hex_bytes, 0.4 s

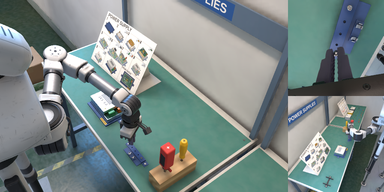R -50 1042 790, 0 100 0, -42 0 -91, 7. Base. Camera 1094, 0 70 72, 100 0 0

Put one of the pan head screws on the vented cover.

5B45C067C7EB8095B3FFA800800800
